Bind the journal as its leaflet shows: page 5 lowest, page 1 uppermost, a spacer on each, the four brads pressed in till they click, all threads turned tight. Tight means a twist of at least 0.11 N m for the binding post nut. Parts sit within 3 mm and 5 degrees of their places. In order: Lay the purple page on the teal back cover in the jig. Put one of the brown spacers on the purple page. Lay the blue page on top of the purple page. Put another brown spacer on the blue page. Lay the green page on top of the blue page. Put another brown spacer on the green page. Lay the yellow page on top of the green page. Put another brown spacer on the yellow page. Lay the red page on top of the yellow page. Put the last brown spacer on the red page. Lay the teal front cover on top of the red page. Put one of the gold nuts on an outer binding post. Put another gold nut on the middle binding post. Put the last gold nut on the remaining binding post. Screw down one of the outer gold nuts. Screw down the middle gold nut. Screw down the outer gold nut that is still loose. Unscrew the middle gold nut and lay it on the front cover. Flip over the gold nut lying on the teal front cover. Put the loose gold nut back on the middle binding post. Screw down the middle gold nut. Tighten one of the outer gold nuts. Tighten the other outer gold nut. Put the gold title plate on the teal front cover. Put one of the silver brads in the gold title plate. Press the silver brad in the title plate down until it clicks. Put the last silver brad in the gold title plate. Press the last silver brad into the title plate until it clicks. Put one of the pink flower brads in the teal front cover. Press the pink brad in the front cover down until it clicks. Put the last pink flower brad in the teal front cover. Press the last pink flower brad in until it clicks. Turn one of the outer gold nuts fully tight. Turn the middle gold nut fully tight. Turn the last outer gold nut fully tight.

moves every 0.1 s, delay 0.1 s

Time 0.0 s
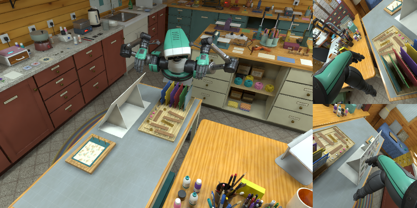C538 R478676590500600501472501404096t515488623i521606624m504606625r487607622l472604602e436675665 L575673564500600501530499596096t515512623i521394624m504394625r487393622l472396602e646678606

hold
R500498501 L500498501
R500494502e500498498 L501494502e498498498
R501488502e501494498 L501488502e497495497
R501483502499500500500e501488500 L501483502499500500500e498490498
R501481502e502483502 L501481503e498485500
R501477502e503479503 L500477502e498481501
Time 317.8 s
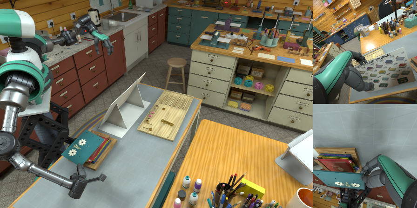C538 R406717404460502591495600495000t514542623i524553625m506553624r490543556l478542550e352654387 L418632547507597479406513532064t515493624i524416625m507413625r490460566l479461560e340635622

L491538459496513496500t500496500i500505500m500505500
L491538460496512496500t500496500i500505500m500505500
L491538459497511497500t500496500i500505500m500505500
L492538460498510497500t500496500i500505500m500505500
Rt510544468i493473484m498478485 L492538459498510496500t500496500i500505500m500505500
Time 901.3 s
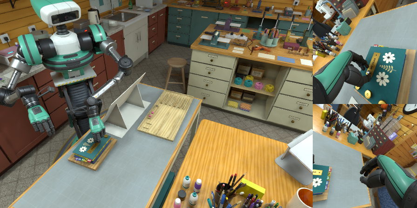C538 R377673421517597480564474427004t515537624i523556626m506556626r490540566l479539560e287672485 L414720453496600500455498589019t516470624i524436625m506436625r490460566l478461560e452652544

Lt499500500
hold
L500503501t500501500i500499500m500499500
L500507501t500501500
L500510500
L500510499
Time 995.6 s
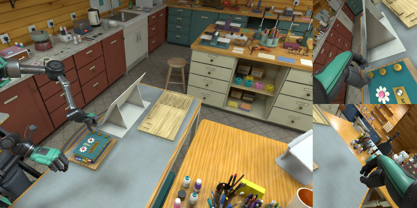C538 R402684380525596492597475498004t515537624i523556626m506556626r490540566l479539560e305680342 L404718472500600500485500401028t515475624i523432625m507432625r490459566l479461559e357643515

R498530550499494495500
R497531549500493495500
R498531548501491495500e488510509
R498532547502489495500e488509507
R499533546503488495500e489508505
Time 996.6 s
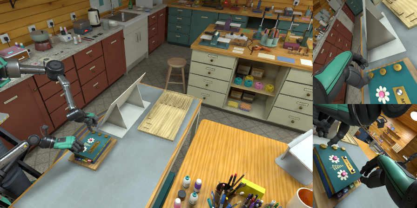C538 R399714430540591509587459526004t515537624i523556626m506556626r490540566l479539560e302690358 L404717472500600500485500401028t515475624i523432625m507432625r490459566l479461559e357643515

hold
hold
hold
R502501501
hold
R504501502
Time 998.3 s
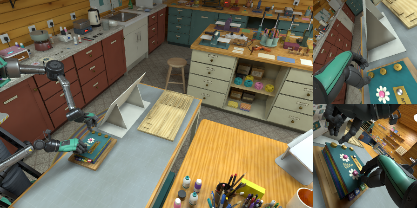C538 R400722434541590514586457529000t514541623i523556626m506556626r490540566l479539560e301691361 L404717472500600500485500401028t515475624i523432625m507432625r490459566l479461559e357643515

R503508501t501493502
hold
Rt502491503
Rt502490503 L502504500
Rt502489503 L501509497
Rt502489503 L501510496499499501500
Rt502488503 L502507498499498500500
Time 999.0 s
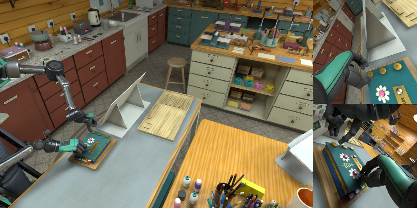C538 R400723434541590514586457529000t515542623i523556626m506556626r490540566l479539560e301691361 L404718472500600500485500401028t515475624i523432625m507432625r490459566l479461559e357644514

Rt502487504 L503503500500498500500
hold
Rt502486504
Rt502485503
hold
Rt503484503
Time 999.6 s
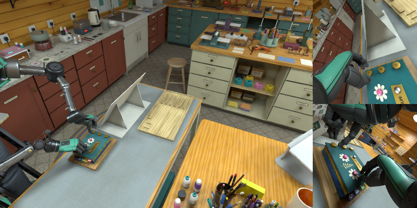C538 R400723434541590514586457529000t515541624i523556626m506556626r490540566l479539560e301691361 L404720471500600500487500401028t515475624i523432625m507432625r490459566l479461559e357645513

hold
Rt503484503
Rt502483503
hold
Rt502482503
L502503501
hold
Rt502482504 L502503501
L502505500
Rt502481504 L502509500
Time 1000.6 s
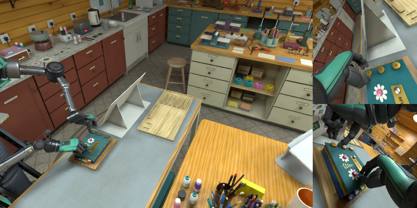C538 R400722434541590514586457528002t515539623i523556626m506556626r490540566l479539560e301691361 L404720471500600500487500401028t515475624i523432625m507432625r490459566l479461559e357645513

L502512500
L502511500
L502507500
L502504501
hold
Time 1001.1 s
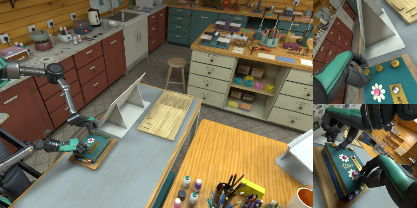C538 R400722434541590514585457528002t515539624i523556626m506556626r490540566l479539560e301691361 L404723471500600500487500401028t515475624i523432625m507432625r490459566l479461559e357646512

Lt500495500i500505500m500505500
Rt502481503
Li500505500m500505500
Lt500496500i500505500m500505500
Li500505500m500505500
Lt500499500i500505500m499500500
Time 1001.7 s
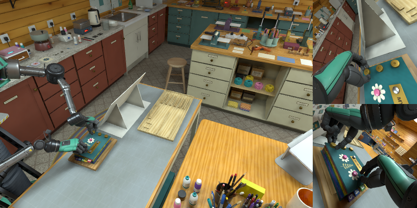C538 R400722434541590514585457528002t515539624i523556626m506556626r490540566l479539560e301691361 L404724471500600500487500401018t515470624i524438625m507437625r490459566l479461559e357646512

Li500501500m500502500
Lt501495499i500502499m500504499
Lt501491498i499503499m500506498r500500497l500500497
Li499504499l501500497
Lt501491498i499504499r500500497
Lm500506498r500500497l501499498
Ll500500498
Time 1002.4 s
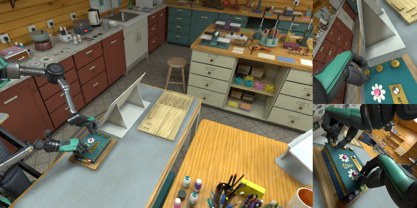C538 R400722434541590514585457528003t515539624i523556626m506556626r490540566l479539560e301691361 L404724471500600500487500401014t515468624i524440626m506438626r490459563l479461556e357646512

Lr500500497l500500498
Rt503482504 Lr500500497l500500498
Lt501490497i499505498m499507497l500499498
L501504501500501500500t501485495i499508497m499509496r500499498
L501506501500505500500t501484495m499510496l500499498
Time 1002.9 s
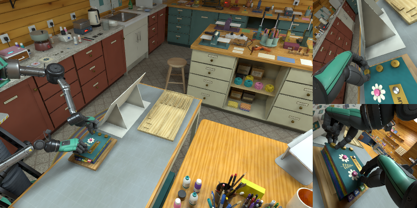C538 R400722434541590514585457528002t515539624i523556626m506556626r490540566l479539560e301691361 L404724471500600500487500401014t515468624i524440625m506438626r490459558l479460553e357646512

L501506502500514501500r500499498
L502505502500523501500t501482494i498509497m500510495l500499499
Rt502481503 L502504502500528501500t501480493i498510497m500511495r499499499e497490515
L502504502500529500500t501478491i498511496e496489516
L502504501500529500500r499499499e495490516
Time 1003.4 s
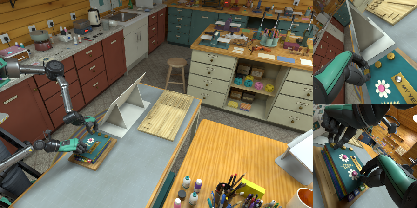C538 R400722434541590514585457528002t515539624i523556626m506556626r490540566l479539560e301691361 L403724471500600500456500410012t517468624i524441625m506440625r490458556l478459551e356644517

L503504501500529500500t498478492r500499499e494491517
L503504501500529500500
Rt502481503 L504504501500529500500
L504504501500529501500t494479492m500508497
L504504501500530501500
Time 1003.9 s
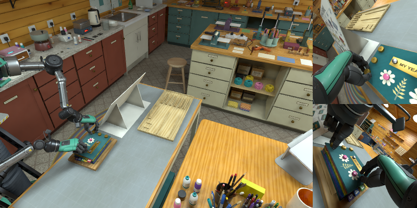C538 R400722434541590514585456529002t515539624i523556626m506556626r490540566l479539560e301691361 L403724471500600500419500441011t521467624i525441625m506442624r490457556l478458551e352640526

Rt501481503 L504504501500530500500
L503504501500528500500t492478492e491491514
L503504501500518500500
Rt501481503 Lt490478491
hold
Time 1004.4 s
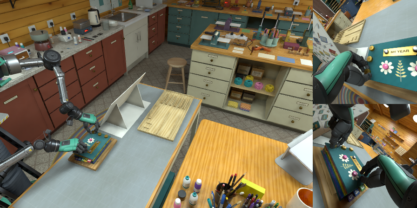C538 R400722434541590514585456528003t515539624i523556626m506556626r490540566l479539560e301691361 L403724471500600500403500477011t521467624i524441625m505443624r490457556l478458551e347636534

hold
L504503501499500500500t494489496i499506498m501503498
L504502501499496500500t501500500i500499500m500501500
L504501501499480500500t501501500m500499500
L503501501499464500500t501501500i500498500m500499500
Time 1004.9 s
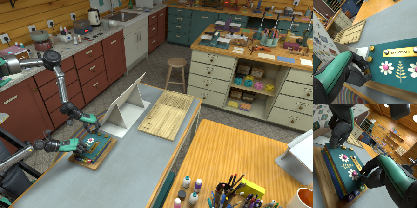C538 R400722434541590514585457528003t515538624i523556626m506556626r490540566l479539560e301691361 L403724471500600500404500473014t521470624i525441625m505442625r490457556l478458551e347636534

L502501500499455500500i500497500m500498500e521511466
L502502500500452501500t500501500i500497500m500497500
L502501500500452501500t497504500i500494500m500492500r500501504l500501501
Rt501482503 L500502500500454501500t494497500i499503500m501501501r500503510l501503508
L501503500500468500500t495494500
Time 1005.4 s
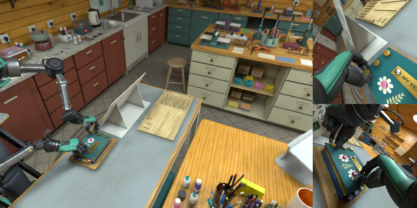C538 R400722434541590514585457528003t515538624i523556626m506556626r490540566l479539560e301691361 L404724471500600499450499413022t519473625i524436625m505436625r490458558l478459552e354642521

L501505501500484500500r500501506e506504484
L502505502500495500500i500501500m500501499
Rt501483504 L502504501500500501500t501491497i499504498m500505497r500500499l500499500
L502504501500510501500t502482494i499508497m499509496r500500497l500499498
L502504501501520501500t503476491i498511496m499512495l501500497
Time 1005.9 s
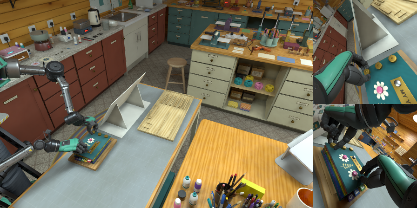C538 R400722434541590514585457528003t515539624i523556626m506556626r490540566l479539560e301691361 L404724471500600500469500405014t515468625i524440625m506438625r490460565l479461559e356645515

L502503502501525500500t502478492r500500497l501499497
Rt501483503 L502503502500526500500r500500497
L503503502500526500500r500500497l500500498
L503503502500526500500t498479492r500500497l500500498e495490514
L503503501500526500500t496481493i498509497m501508497l500500498
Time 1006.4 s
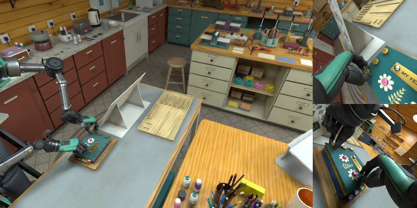C538 R400722434541590514585457528002t515539624i523556626m506556626r490540566l479539560e301691361 L403724471500600500433500426011t520466624i524441625m505441625r490460561l479460555e353642522

Rt501482503 L503503501500526500500t495479492i498510496m501509496r500499497l500499498
L503503502501525500500t494479492l500499498
L502503502501525500500t493479492i499509497l500499498
L502503503500526501500t492480492i499507498r500499499
L502504504500524501500e491491514
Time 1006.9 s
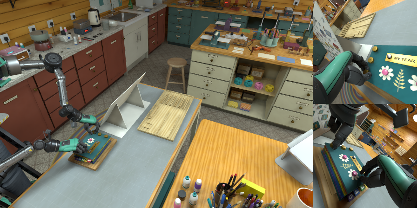C538 R400722434541590514585457528002t516539624i523556626m506556626r490540566l479539560e301691361 L404724470500600500408500461008t521465624i523445624m507440625r490459557l478459552e349639530

L502503505500516500500t491481493i499504499m499512495r500499499l500499499
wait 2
Lt489482492m499512494r499498499
Rt500482503
L502503506501499501500t494491497i500502499m500506497r500499500
L502502506501497501500t500500501i500499500m501500500r501501500
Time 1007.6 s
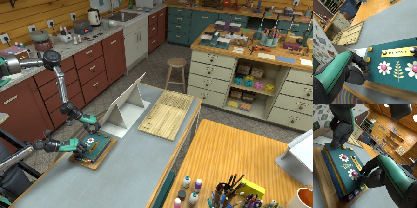C538 R400722434541590514585457528002t516539624i523556626m506556626r490540566l479539560e301691361 L404724470500600499402500478006t522463623i523445624m506440625r490457556l478458550e346636534

Rt499482503 L502502506500496500500t500501500m501499500
L502503505500497500500t499501500i500499500m500498500r500501500
L502499504t498501499i500499500m500498500
L503493503t497502500i500498500m500497500
Rt500483503 L508490500t494508500i500491500m500494500r500502503l500501501
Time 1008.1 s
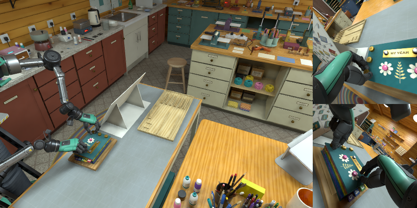C538 R400722434541590514585457528003t515539624i523556626m506556626r490540566l479539560e301691361 L403724471500600500403500475013t524467624i524442625m507437625r490458556l478458550e347636534

L516492495t492508500i500490500r500501506l501502505
L524497490t494506500i500493501r500501505l500502504
L527500488t497502500l501502506
L523501491500488500500r500500502e517501476
L513501496499467500500l501500504e520505467
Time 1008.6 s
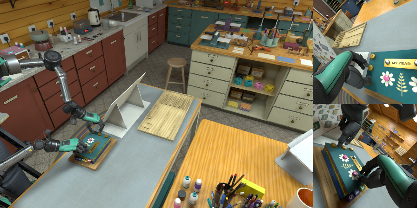C538 R400722434541590514585457529003t515539623i523556626m506556626r490540566l479539560e301691361 L411720468500600500403500475029t516475624i524432625m507432625r490460561l478460555e350636530

Rt501483504 L505502499499450500500r500500502l500500502e521511459
L501502499499444500500t499500500r500500502e518515456
L500503500500443500500i500499500
L500502501500442501500r500500502
Rt501483503 L500502501500454501500e509512462
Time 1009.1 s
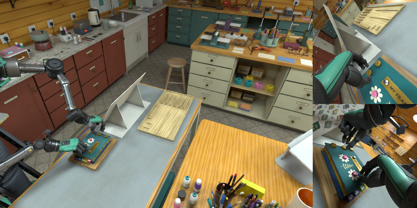C538 R400722434541590514585457528002t515539624i523556626m506556626r490540566l479539560e301691361 L414720466501600499448500415029t515475624i524432625m507432625r491460564l479461559e358641513

L501502500500475501500
L502502501
hold
hold
L504506501
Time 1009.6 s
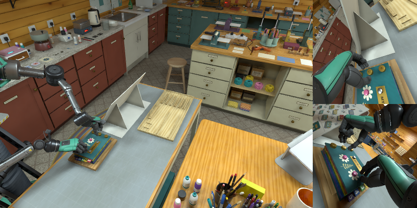C538 R400722434541590514585457529002t515539624i523556626m506556626r490540566l479539560e301691361 L414720466500600499487499401029t515475624i524431626m507432625r491460566l479461559e360645504

L505510501
L505512501
L504511501
L503508501
L502505501
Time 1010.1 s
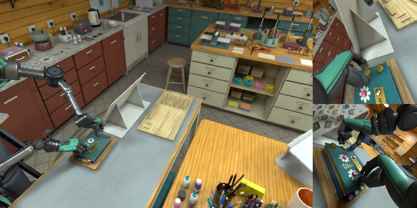C538 R400722434541590514585457529002t515539624i523556626m506556626r490540566l479539560e301691361 L415723466500600500487500401029t515475624i524431626m507432625r491460566l479461559e360646502

hold
Rt500483502 Lt500498500i500503500m500503500
Lt500495500i500505500m500505500
Li500506500m500505500
Lt500496500i500506500m500505500
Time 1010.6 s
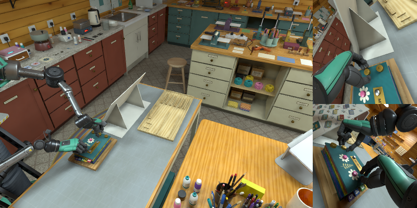C538 R400722434541590514586457529002t515539623i523556626m506556626r490540566l479539560e301691361 L415724467500600500487500401025t515473624i524434626m507434625r491460566l479461559e360646502

Lt500496500i500506500m500505500
Li500506500m500506500
Lt500501500i500502499m500502499
Rt500484504 Lt500496499i499502499m500503498
L502502500500500500500t501490497i499503498m499504497r500500497l500499498
Lt501488496i499505498m499506497l501500497
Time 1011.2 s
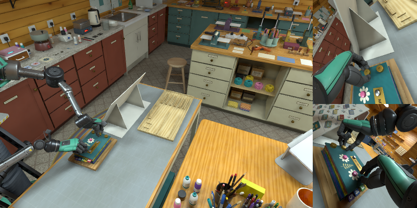C538 R400722434541590514585457529003t515538623i523556626m506556626r490540566l479539560e301691361 L415724467500600500487500401016t515470624i524440625m507439626r491460566l479461559e360646502

L502502500t501489497l501499497
Lt500492498i499505499m500506498r499500497l501499498
Lt500494498i499504499m500505498l500500498
Lr500500497l500500498
Lr500499497l500500498
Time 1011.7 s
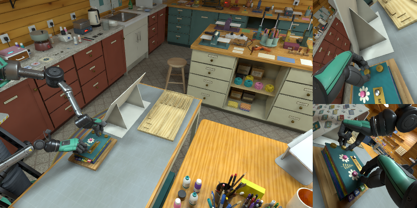C538 R400722434541590514585457529003t515539624i523556626m506556626r490540566l479539560e301691361 L415724467500600500487500401014t515469624i524440625m506439625r490460561l479460555e360646502

Rt501484503 Lt500493499l500499498
L502503501500501500500t501489497i499506498m500507497r500499498l500499498
L501505501500503500500t501486496i499508498m500508497r500499498
L501505501500509501500t501485496l500499498
L502505501500518501500m500508497r500499499
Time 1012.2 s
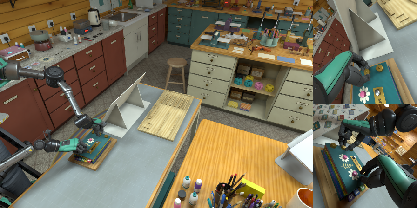C538 R400722434541590514585457529002t515539624i523556626m506556626r490540566l479539560e301691361 L415724467500600500484500401013t516468624i524441625m506439625r490458557l478459552e360646503

L502505501500526500500t500483495i498508497m499509497r499499499
L502504501500529500500t501481493i498510496m499510496e497491520
L502504501500529500500t501479492m499511495e497489519
L503504502500529501500e496489519
L503504502500529501500m500511495e495491519
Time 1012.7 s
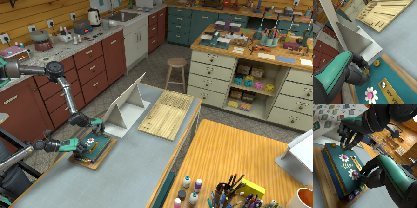C538 R400722434541590514585457528002t515539624i523556626m506556626r490540566l479539560e301691361 L414724466500600500444500417012t516467624i524442625m506440625r489457556l478458551e358643511

L502504502501529500500e494492519
L502504502501529500500e493491520
L503504502500529500500e493492519
Rt500484504 L503504503500529501500e492492519
L503504503500529500500t498479492m500510496e492492517
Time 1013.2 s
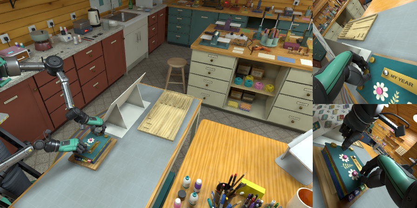C538 R400722434541590514585457528002t515539624i523556626m506556626r490540566l479539560e301691361 L414724466500600500411500454011t518467624i524443625m506440625r489457556l478458551e355639521

L503504503500523500500e493495513
L503504503500513500500e496497507
Lt495480492
hold
hold
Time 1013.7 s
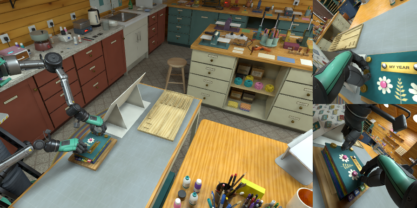C538 R400722434541590514585457528002t515539625i523556626m506556626r490540566l479539560e301691361 L414724466500600500402500479011t519467624i524444625m506440625r489457556l478458551e352637527

R501511500 L503502503500498500500t497490497i499504499m500505498
Rt499483502 L503501503500494500500t500500501i500499500m500501500
L504501503500479500500t500501500m500499500
L503502503499464501500t500501500i500499500m500498500
Rt499483503 L502502501499455500500t499500499i500498500m500497500e516510466
L502502500500453500500t500501499i500497500m500497500
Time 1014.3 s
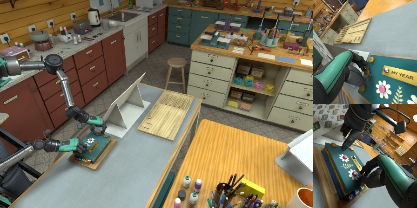C538 R400722434541590514585457529002t515539624i523556626m506556626r490540566l479539560e301691361 L414724467500600499411500454016t519471624i525442625m506439625r489457556l478458551e354639523

Rt500483503 L502502500500452500500t499504500i500492500m500495500r500501502l500501503
L501502500500455501500t496500500i499502500m500503500r501502510l501503509
L501504500500469501500t497501500e507507472
L502505500500484501500t498500500i499505500m500505500
Li500499500m500505500
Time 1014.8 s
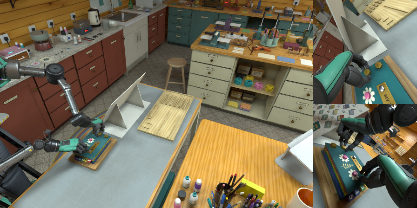C538 R400722434541590514585457529003t515539623i523556626m506556626r490540566l479539560e301691361 L414724467500600500466500406019t516473624i524439625m506438625r490460564l479461558e359645507

L502503500500501500500t500497500i500502500m500502500
L502503500500510500500t501488497i499506498m500505497r500500498l500499498
L502503500500519500500t502480494i498510496m499509495r500500497l501500497
L502503500500525500500t502480493i498511496m499510495l501500497
L503503501500526500500t501481494i498511496m500510496r500500497l501500497
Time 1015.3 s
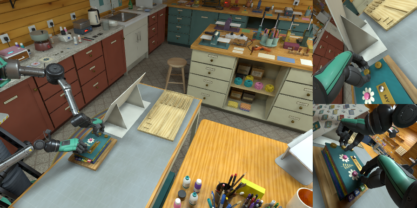C538 R400722434541590514585457529003t515539623i523556626m506556626r490540566l479539560e301691361 L414724467500600500459500409013t516469623i524441625m506441625r490459564l479461558e359644509

Rt500483504 L503502501500525501500r500500497
L503503501500525501500t498482494l500500498e496490516
L503503500500526500500t496481494r499500497l500500498
L502503501500526500500t495484495i498508498m499508497l500500498
L502503501500525500500t495482494i498508497m499509496r500499497l500499498
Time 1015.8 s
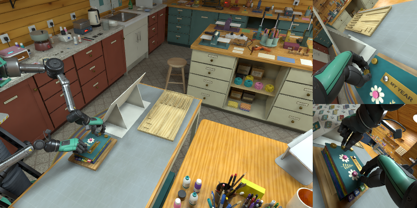C538 R400722434541590514585457528002t515539624i523556626m506556626r490540566l479539560e301691361 L414725467500600500424500435012t519468624i524443625m506442625r490460560l479461554e356640518

L502503502500525500500t495481493i498509497m500510495l500499498
Rt500483503 L502503502501525500500t494482493r500499498
L502503502501523501500m500510495r499499498l500499499e494491513
L502504502500515501500
L503503503
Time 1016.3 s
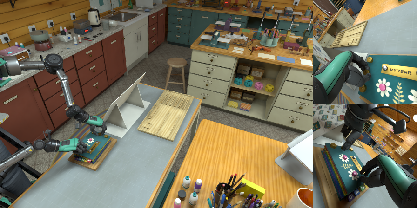C538 R400722434541590514585457528002t515539624i523556626m506556626r490540566l479539560e301691361 L414725466500600500404500473011t519468623i523443625m506441625r490459557l479459552e352638526

L502503504500501500500t492482493i499508497r500499499l500499499
hold
hold
L503502504500498501500t495491498i499504499m500505498
L503501504500493501500t501500500i499500500m500501500l500501501
